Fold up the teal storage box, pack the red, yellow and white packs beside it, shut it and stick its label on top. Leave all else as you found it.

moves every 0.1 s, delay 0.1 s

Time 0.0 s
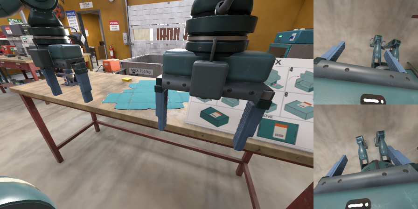C528 R518535289499600500593501463110e586493260 L443535327500600500593500464110e391500276 E522528

hold
R500498500 L500498500
R500494500e500494500 L500494500e500494500
R500488500e500487500 L500488500e500487500
R500482500e500481500 L500483500e500482500
R500478500e500479500 L500478500e500479500
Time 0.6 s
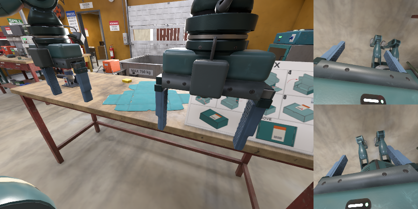C528 R518534289499600500593501463110e586493260 L443535327500600500593500464110e392500276 E522528

R500473500e499477500 L500473500e502476499
R500475500e499478500 L500475500e501477499
R500478500e500479500 L500478500e500479500
R500480500e500479500 L500480500e500480500
R500479500e500479500 L500479500e500479500
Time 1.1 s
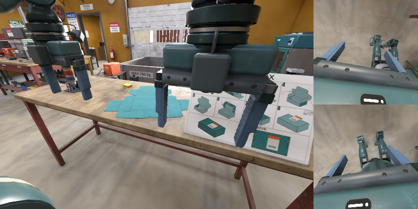C528 R518533289499600500593501463110e586493260 L443533327500600500593500463110e392500276 E522528

R500479500e500479500 L500478500e500479500
R500480500e500479500 L500479500e500479500
R500480500e500480500 L500480500e500480500
R500481500e500480500 L500481500e500480500
R500480500e500480500 L500481500e500480500
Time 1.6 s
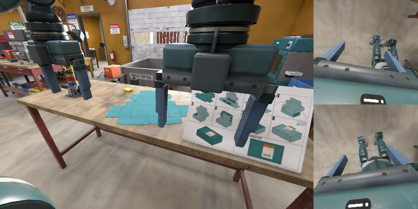C528 R518533289499600500593501463110e586493260 L443533327500600500593500463110e392499276 E522528

R500480500e500480500 L500481500e500480500
R500481500e500480500 L500481500e500481500
R500481500e500480500 L500480500e500480500
R500480500e500480500 L500480500e500480500
R500480500e500480500 L500480500e500480500
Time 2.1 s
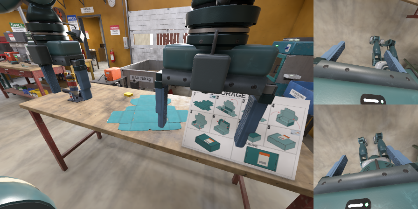C528 R518533289499600500593501463110e586493260 L443533327500600500593500463110e392499276 E522528

R500482500e501481501 L500482500e499481501
R500486500e502481501 L500486500e498483501
R500492500e501488501 L500493500e498489501
hold
hold
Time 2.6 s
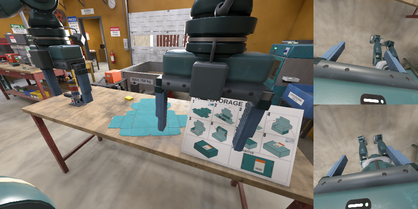C528 R518535289499600500593501463110e586493261 L443535327500600500593500464110e391501276 E522528

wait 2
L500499500
hold
B501502500
B501504499
B502506498
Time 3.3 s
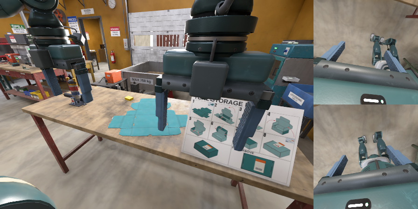C527 R518535289499600500593501463110e586493261 L443535327500600500593500464110e391500277 E522528

B502508498
B503511498
B504513498
B505515497
B505517496
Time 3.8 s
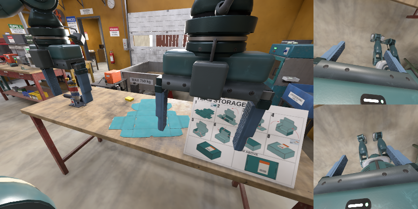C527 R518535289499600500593501463110e586493261 L443535327500600500593500464110e391500277 E522528

B505520496
B506522496
B507523495
B507524494
B508526494
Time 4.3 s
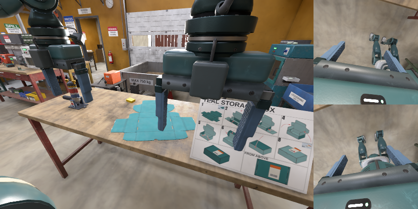C528 R518535289499600500593501463110e586493261 L443535327500600500593500464110e391500277 E522528

B508528494
B509530494
B509532494
B510533493
B510534493
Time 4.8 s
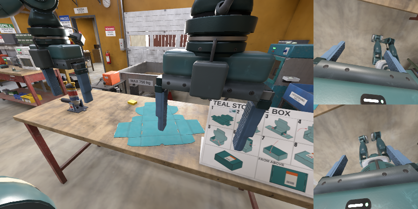C528 R518535289499600500593501463110e585493261 L443535327500600500593500464110e390500278 E522528

B510535492
B511537492
B511538492
B511538492
B511539492
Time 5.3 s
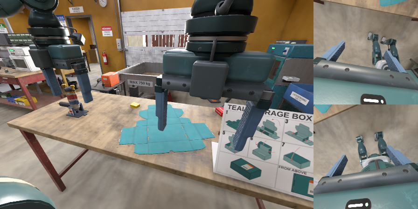C528 R518535289499600500593501463110e585493261 L443535327500600500593500464110e390500278 E522528

B512540492
B512541491
B513541491
B513541491
B512541492
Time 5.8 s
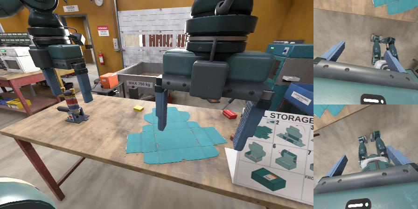C528 R518535289499600500593501463110e585493262 L443535327500600500593500464110e390500278 E522528

B512542491
B512542491
B512542491
B512541492
B512540492
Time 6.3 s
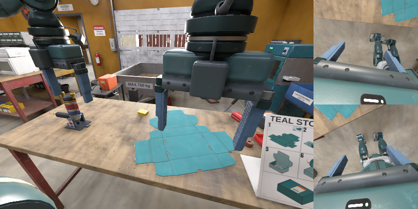C528 R518535289499600500593501463110e585493261 L443535327500600500593500464110e390500278 E522528

B512540491
B512539491
B512539492
B511538492
B511537492
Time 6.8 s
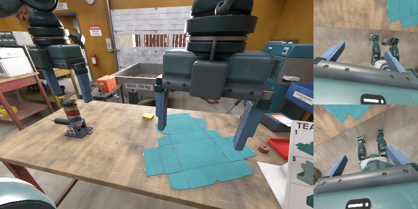C528 R518535289499600500593501463110e585493261 L443535327500600500593500464110e390500278 E522528

B510536492
B510535493
B510533493
B510532494
B509530494
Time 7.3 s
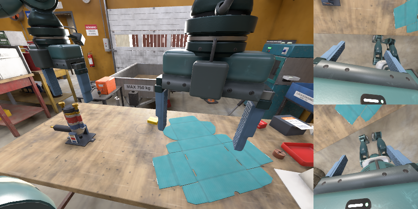C528 R518535289499600500593501463110e585493261 L443535327500600500593500463110e390500277 E522528

B508529494
B508527494
B507525494
B507523495
B506521496
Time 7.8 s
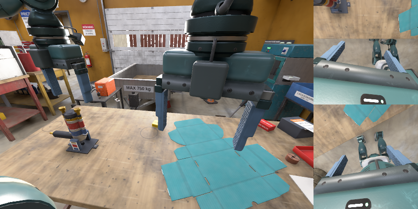C528 R518535289499600500593501463110e586493261 L443535327500600500593500464110e391500277 E522528

B506520496
B505518496
B504516496
B504513497
B503511498
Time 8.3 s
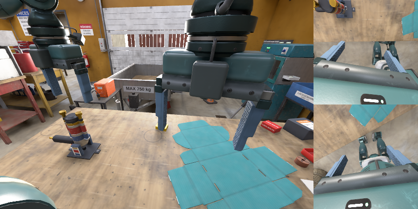C528 R518535289499600500593501463110e586493261 L443535327500600500593500464110e391500277 E522528

B503509499
B502507499
B502504499
B501502499
hold
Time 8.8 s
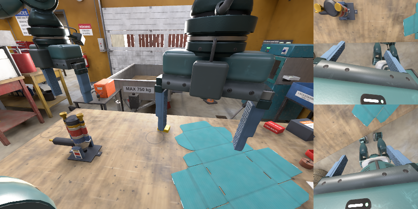C528 R518535289499600500593501463110e587493260 L443535327500600500593500464110e392500276 E522528

hold
hold
E497501
E478508
E448519
E418530
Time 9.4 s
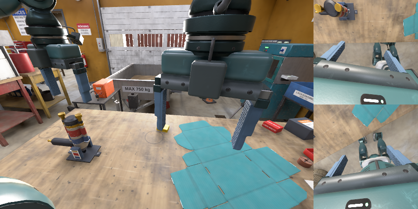C528 R516534290499600500594501467110e585493264 L439535324500600500595500467110e389500272 E519529

E404535
E412533
E440522
hold
hold
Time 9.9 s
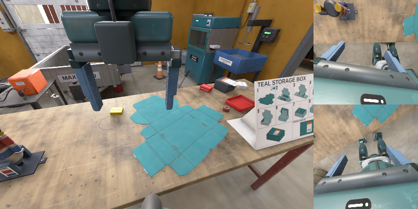C537 R489531291499600500600501508110e563489296 L405531292500600500600500509110e381497223 E496537

hold
hold
hold
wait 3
L499501499500499499500
L497501498501498499500
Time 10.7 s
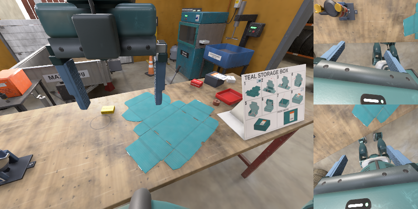C538 R487531291499600500599501511110e561489297 L403531289500600500599499511110e381497220 E494538

L495502497501497498500
L493503496501496498500e497506492
L492504496502495497500e497507490
L491504495502494496500e496509489
L491506494502494495500e494513489
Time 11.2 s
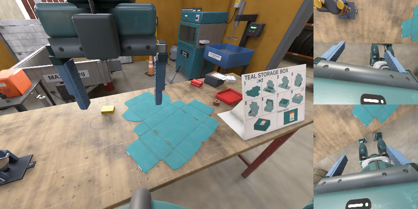C538 R487531291499600500599501511110e561489297 L399533287505600503598494519110e379501216 E494538

L491508494502494495500e493516489
L491509495502493494500e492518489
L492510495502493493500e492520490
L494512496502493492500e492522491
L496514497502494492500e492524493
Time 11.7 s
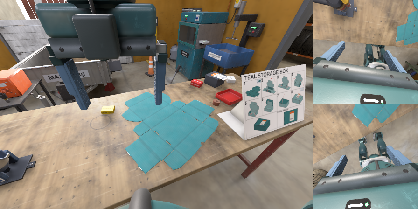C538 R487531291499600500599501511110e561489297 L395538284517598509593481531110e375511210 E494538

L498515499502495492500e492525495
L500516501501495491500e492525498
L503516503501496491500e492526502
L507516506501497491500e492527505
L511516508500499491500e492528510
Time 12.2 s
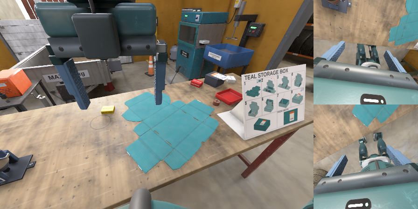C538 R487531291499600500599501511110e561489297 L396546286532594513586465537110e370525210 E494538

L514515510500500492500e493525514
L518513511500501493500e493525517
L521511512500502494500e494521520
L523510513499503495500e495516523
L525508514499504496500
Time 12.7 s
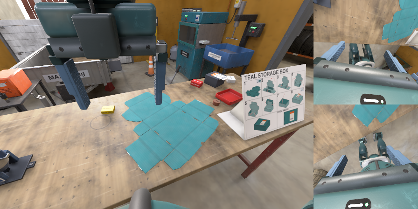C538 R487531291499600500599501511110e561489297 L406553292544589512582455535110e367537219 E494538

L527505514499505498500e498511528
Re500499500 L528503513499505500500e499505530
Re500501500 L528502512499505501500e501499529
L528500511499506503500e503494529
L527499510499505505500e504490528
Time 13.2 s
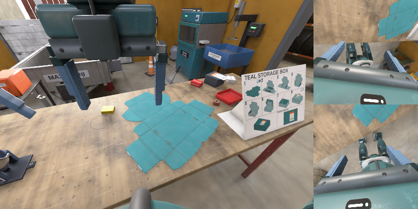C538 R487531291499600500599501511110e561489297 L421555298544590506585456528110e367539235 E494538

L524499508499504506500e505486526
L521498506499504507500e505483522
L519498505500503508500e506481520
L516498504500502509500e507480518
L513498503500502510500e507478515
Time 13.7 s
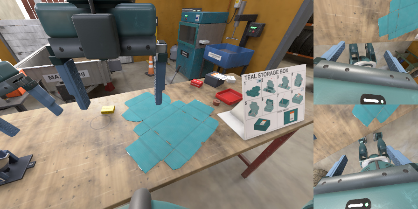C538 R487531291499600500599501511110e561489297 L431554302531595502592469523110e370529247 E494538

L510498502501501510500e508477512
L507498502501500510500e508477509
L504498501501499510500e508477506
L503497501501498509500e508478504
L501497501501498509500e508478502
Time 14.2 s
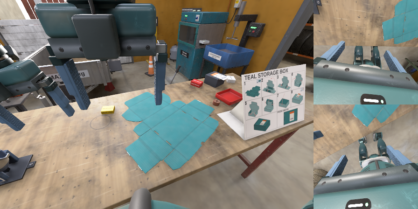C538 R487531291499600500599501511110e561489297 L435553303514599503596486524110e374517251 E494538

L499497501501498508500e508480501
L498497500501498507500
L498497500501498507500e506486500
L498498500501498506500e506485498
L498498500501498504500
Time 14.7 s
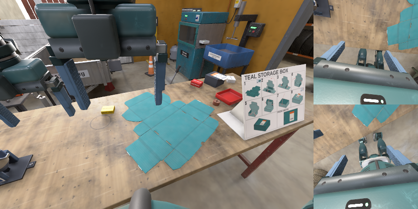C538 R487531291499600500599501511110e561489297 L434551303500600505596499527110e378508251 E494538

L498499500501498503500e503493498
L498499500501499502500
hold
hold
hold
R512515516501497500476 L515510507501498501476
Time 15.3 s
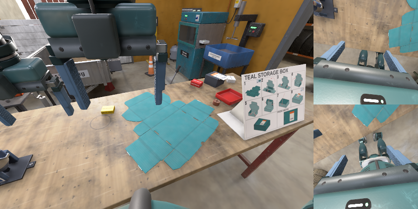C538 R487531291499600500599501511110e561489297 L433551303497600506596501529110e379506251 E494538

R525529532503495501500 L530519513502495501500
R533536540503494501500 L538524517502494501500e524484530
R532536540503493501500 L536523516502494501500
R530536538504493501500 L535523514502494501500
R530535538504494501500e534525504 L535523515502493501500
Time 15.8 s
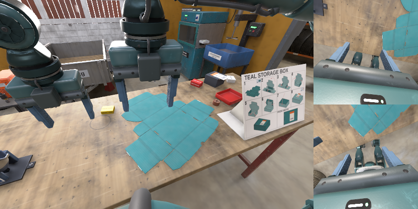C538 R500547308497600504598502520086e578503304 L449561310494599509593502537086e391500266 E494538

R531535539503494501500e532524501 L536523516502493500500
R531535538503493501500 L536523516503494500500
R530535538504493501500 L535523515503494501500
R530535538504494501500 L535523515502494501500e538500528
R531535539504494501500 L536524515502494501500e539502526
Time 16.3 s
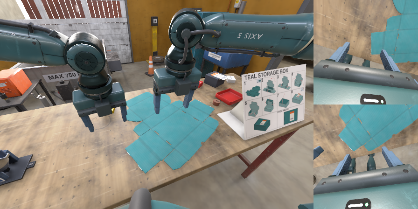C538 R516565328494599510595502532086e593516304 L468573318491599512588502548086e410499282 E494538

R531535539504494501500 L535523516503494500500e539505524
R530535538504494501500 L535523515503494500500e539508522
R530535538504494501500 L536523516502494500500e540511520
R530535538504494501500 L536523515502494501500
R530535539504493501500 L535523515502494501500
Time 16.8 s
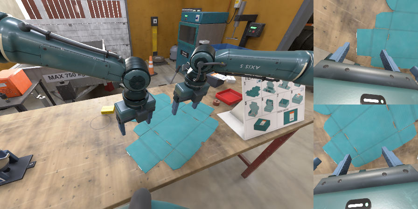C538 R533584349491598516591502542086e603528302 L487586326488598514582502558086e431504294 E494538

R530535538504493501500 L535523515503494501500
R528537536503494501500 L535524516503494501500
R521544527503496501500 L534525515502494501500
R511548516502498500500e496519504 L531528513502495500500e538523507
R504533506501499500500e496511503 L521534509502497500500e524528507
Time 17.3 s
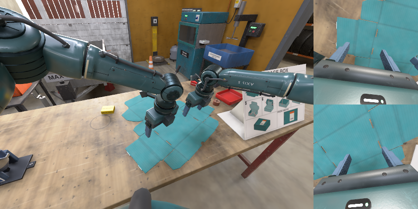C538 R546605366487597520586501551086e603539302 L505599334483597516574501567086e452515300 E494538

L510537504e511532508
L502525501
R499499500 L500509500
hold
hold
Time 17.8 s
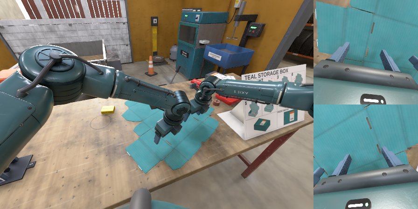C538 R547611367487597521586500552086e603541302 L509611336483597518573500568086e456524302 E494538

R502512501 L503512500
R505522502 L505523500500499500500e502525504
R505522502 L504523500
R502514502 L501515501
R500510500 L500510500
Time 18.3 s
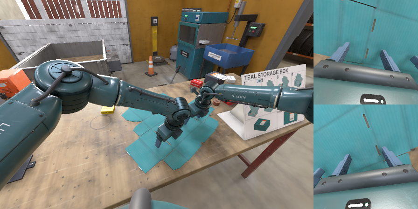C538 R548618368487597521586500552086e602544303 L510618336483597518573500569086e457532303 E494538

R499509499 L499509499e496510501
R494508495 L493506498500501500500e487509502
R488508491499502499500 L485506496499502500500e481506503
R482509486499504499500 L476506495499504500500e476500503
R478509482500506499500 L470506495500506500500e472496502
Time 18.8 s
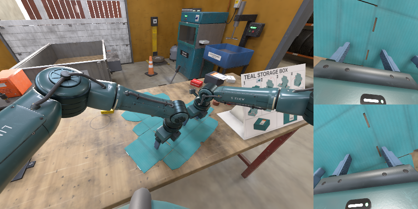C538 R546619367487597521587500550085e601544304 L507620335484597518574500567086e450534305 E494538

R478509481499507499500 L468506495500508500500e470493500
R478509481499508499500 L467506496500509500500e469494499
R477509481499509499500 L466506497500510500500e470494498
R476509480499510499500 L465506498500510500500
R476508481499510499500 L465506499500510500500
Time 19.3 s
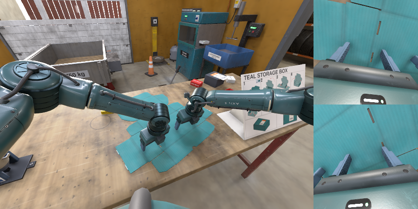C538 R535619359490597524593500537085e598544306 L493620333487597520583500556085e435530304 E494538

R476508481499510499500 L465506501500511500500
R476508481498511499500 L466506502501512500500
R475508481499511499500 L466506503501512500500e472495492
R475508481499511499500 L466506503500512500500
R476508482498511499500 L467506504500511500500
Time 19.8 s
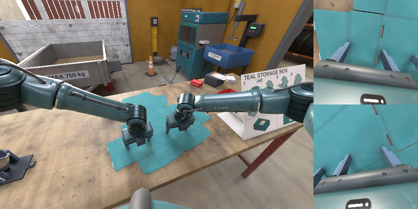C538 R523619350495597525598501518085e591544310 L477620333491597522592500538086e420527300 E494538

R480508485498509499500 L473506504500509500500
R486508489499506499500 L482506504500507500500
R493508494 L489506503
hold
R498508497
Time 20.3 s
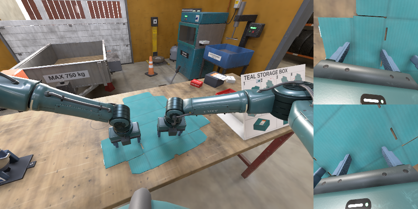C538 R516619345498597525600500507086e586545312 L468620334493597523596500527085e413526297 E494538

hold
R498508497498501499500 L495505502
R494508494498504500500 L491506504501503500500
R489509490499507500500 L486506507501507500500e486508495
R482509485499511499500 L478506511500511500500e478511491
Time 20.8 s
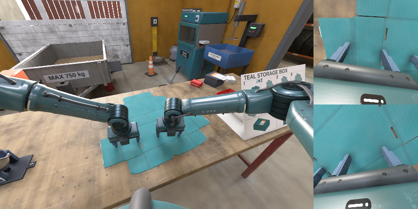C538 R514619344499597526600501502086e584545313 L466620335494597524597500523085e411527296 E494538

R476509480498514500500e474504508 L473506514500514499500e474510488
R473509479498515500500 L472506515501516500500
R473509480498515500500 L472506515501516500500
R473509481498514500500 L474506515501515499500e480510488
R473509481498514500500 L475506515500514499500e479514487
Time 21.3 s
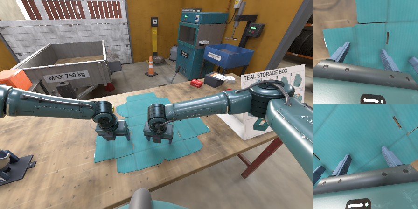C538 R502619335506597526597501476085e570546316 L453620341500597524600500497085e399530290 E494538

R473508482498514500500 L477506515500514500500
R473508484498513500500 L479506514500514500500
R478508488498511500500 L484506512500511499500
R484508491498507500500 L488506509500507499500
R491508495498504500500 L494506506500504499500
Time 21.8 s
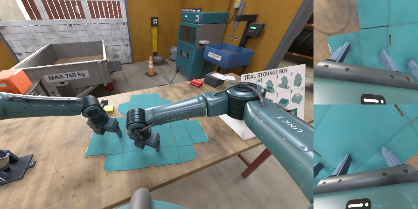C538 R491619329511597523590500457086e558549317 L445620346505597523597501477085e394533287 E494538

hold
L498506502
hold
R498506498 L498504502
R498497498 L498494502
R501486497498501501460 L500484502
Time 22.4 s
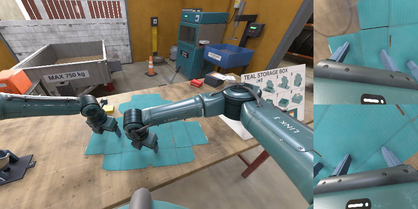C538 R490619328511597522590500456086e557548317 L445619346505597523597500476086e394532286 E494538

R512483490498511503460 L512482501499501500500
R524488481497522505460 L523488500497502501500
R529494477496528505460 L528494501496502501500
R529495477495529506460 L528495501496502501500e522495515
R529494476496529506460 L528494501496502501500
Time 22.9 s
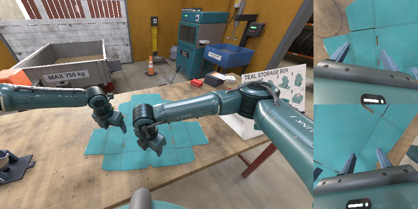C538 R501613319509599513567503426048e570548315 L455613347505598518596500473086e401530290 E494538

R529494476496529506460 L528494501496502501500
R528495477495529506461 L528495501496501501500
R527496477495528505500 L527495501496501501500
R525500479496526505500 L528494501496502501500
R522504482497522504500 L527495501496502501500
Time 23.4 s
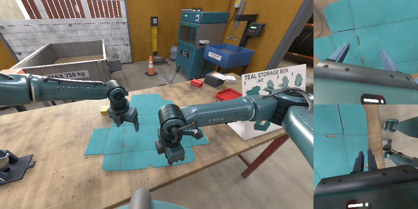C538 R516610307502600502522502403003e589550310 L470610348503599511596500471086e413530297 E494538

R513504489498514502500 L524500501497502501500e525499510
R504502496499505501500 L519505501498501501500e521502508
L511504501
L504502500499500500500
hold
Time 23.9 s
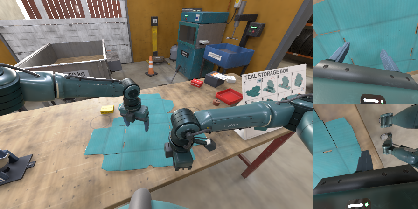C538 R519611304500600500510500401000e594552307 L478610348502600507595500469086e421530300 E494538

L500501500
R500502500 L499503500
R499513499 L498511500
R498523498 L497520499
R498524498 L498521499
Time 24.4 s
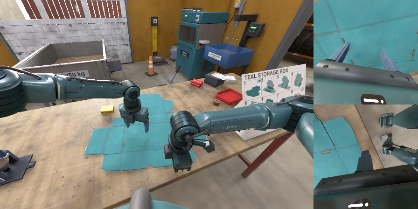C538 R519616304500600500510500401000e593554307 L478615348502600506595500469086e421533301 E494538

R499518499 L499517500
R500511500 L500514500
R500508500e499501500 L500513500
Re499501500 L500508500
hold
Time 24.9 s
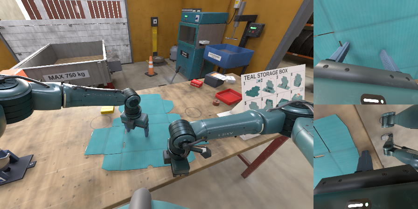C538 R518621304500600501510501401000e593556308 L477621348502600507595501469086e422537302 E494538

hold
R500505502 L500513500
R500503505 L500517500
R499502507 L500519500
R499501510500501500500
R499501510
